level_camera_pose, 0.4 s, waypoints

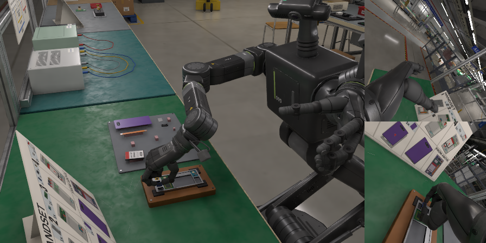R -70 636 778, -12 99 7, -96 -10 -26, 4, tips 18 33 106, 19 59 108, 7 43 68, -10 41 60, -22 40 55. L 199 284 488, -96 15 -24, -26 -11 96, 96, tips 15 12 123, 21 -106 124, 4 -106 125, -13 -107 122, -28 -104 102. Base. Camera 665, 0 48 88, 100 0 0
R482659444488599507404490474004t500500500i500500500m500500500r500500500l500500500 L550571372404515476474489596096t500500500i500500500m500500500r500500500l500500500 B500500500

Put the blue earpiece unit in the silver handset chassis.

R482659443488599506404490474000t501502499i500497499
